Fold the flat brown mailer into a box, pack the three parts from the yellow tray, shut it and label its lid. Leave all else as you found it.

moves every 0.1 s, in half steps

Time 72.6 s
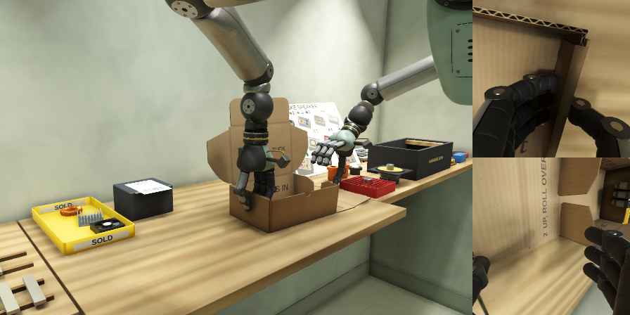C511 R567562520443567452450426455105t500423638i523545647m500545647r477544647e666473516 L510569458499600498426498433004t500518644i523498643m500496645r477494645e481460401

R465440426460496545500t500550506r500501500e523544487
R457446420454494550500t500557505 Li500507497m500510494
R452464411448492550500t500562503 Li500505498
R504516516505504493500t500542499i500504500m500503500r500504500 L492502497499500501500
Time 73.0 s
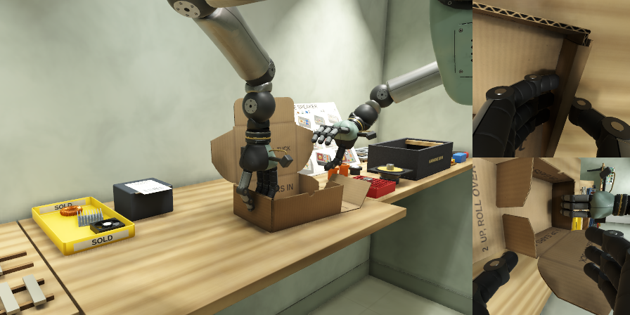C511 R561548506431537438473407474065t500463644i523545647m500546647r477545647e670479513 L512569459500600500425500434004t500518644i523499643m500497644r477494645e482460402

Rt500496501 Lr500514493
Rt500478503r500503500 Li500510495m500514493
R506500495t500476502 Lt500468482
Rt500484500
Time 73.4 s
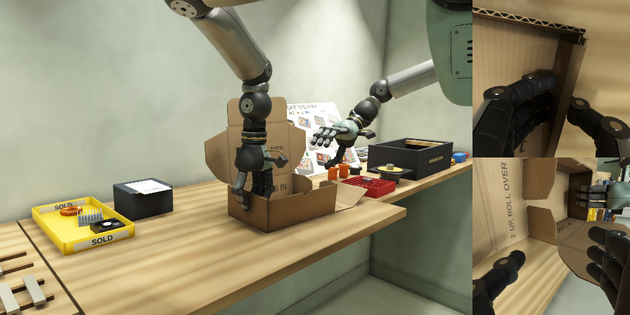C511 R565550516433552447463415464072t500458645i523549647m500548647r477548647e672474514 L508569457498600498426497433004t500516644i523498643m500495645r477493645e481459401

hold
R502498496503500497500
R513500485515504475500 L495502491
R527502473530508453500 L488502490
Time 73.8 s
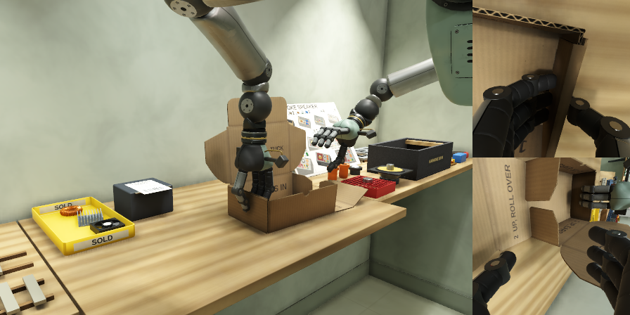C511 R566550515436558450456419461080t500450645i523549647m500548647r477548647e673472514 L508569457498600498426497433004t500516644i523498643m500495645r477493645e481459401

R530508467536508445500 L482502486499500501500
R527518470534506448500 L482502486
R517530480526504460500 L482502489500500503500
R508540488520502474500e453490513 L483502491498500504500
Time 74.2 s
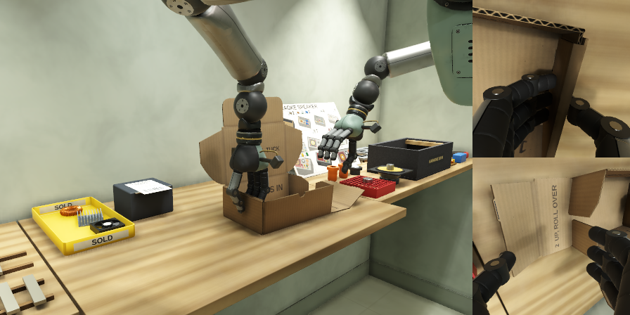C511 R572555510460587470431450448080t500450645i523549647m500548647r477548647e669466516 L505569455497600497426496433004t500516644i523498643m500495645r477493645e480459399

R506548489518500478500e453500511
R506546489515498481500e456504508 L496502496
R503528492509500489500e470508506
R499506496
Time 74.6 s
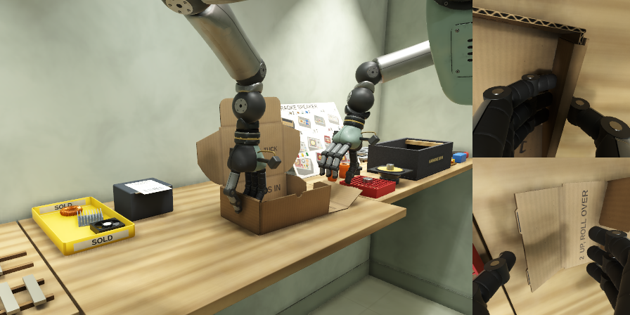C511 R574564509472594479425465444080t500450645i523549647m500548647r477548647e662466517 L504569454496600496426495433004t500516644i523498643m500495645r477493645e480459399

hold
hold
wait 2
R499500499
R496504498
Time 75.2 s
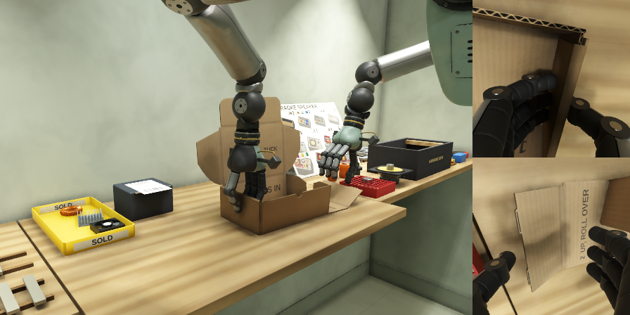C511 R574564509472594479425465444080t500450645i523549647m500548647r477548647e662466517 L504569454496600497426495433004t500517644i523498643m500495645r477493645e480459399

R496504498
hold
hold
hold
R503518497
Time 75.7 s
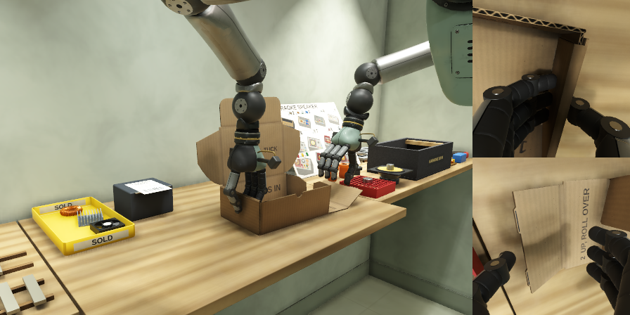C511 R573565509472594479425465444080t500450645i523549647m500548647r477548647e661466517 L503569454496600497426495433004t500517644i523498643m500495645r477493645e480459399

R506536497
R504538496499500501500
R500530497497500503500
R499518496495500507500
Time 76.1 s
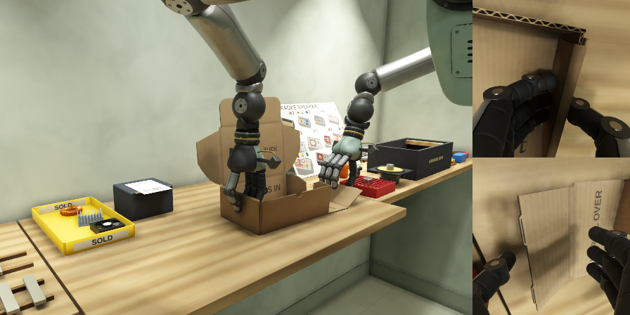C511 R574571509471593478425464444080t500450645i523549647m500548647r477548647e660470517 L503569454496600496426495433004t500517644i523498643m500495645r477493645e480459399

R497506497491500511500
R492496491485500519500
R484494485480500526500
R481494482479500530500
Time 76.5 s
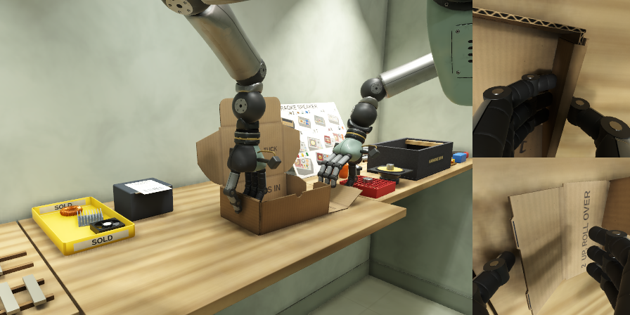C511 R572571507460587470430450449081t500450644i523549647m500548647r477548647e666473516 L503569454496600497426495433004t500517644i523498643m500495645r477493645e480459399

R480494481480500529500
R480494481482500525500
R480492481485498519500t500499501
R481486482486500518500
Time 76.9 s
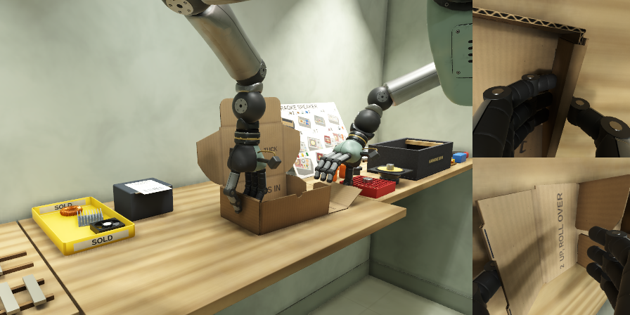C511 R568569504447574460440433455080t500450645i523549647m500548647r477548647e669476514 L503569454496600496426495433004t500517644i523498643m500495645r477493645e480459399

R482478484486500518500t500499501
R481458482485500522500e509502498
R477440481482500525500
R474434478479500530500
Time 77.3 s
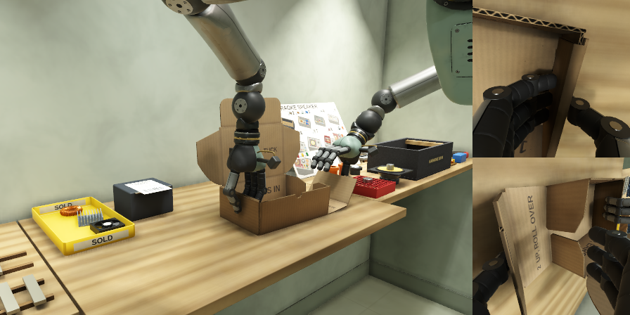C511 R563561501436561452452420464083t500448645i523549647m500548647r477548647e672477513 L503569454496600496426495433004t500517644i523498643m500495645r477493645e480459399

R474442478477500532500t500502500
R482466484483500520500t500503500
R492488491
Rt500503500
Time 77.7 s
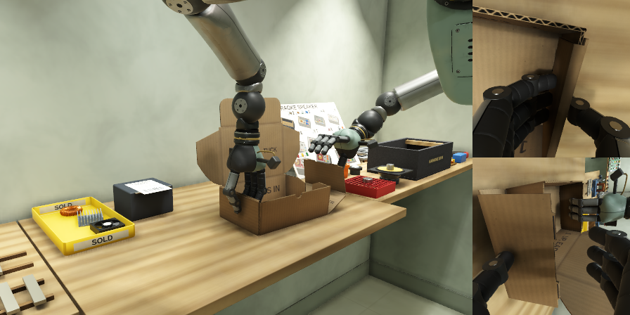C511 R560553498428545447464411473082t500448645i523549647m500548647r477548647e675479512 L503569454496600496426494433004t500517644i523498643m500496645r477493645e480459399

Rt500503500
hold
R496500493498500504500t500503500
R493500490494500508500
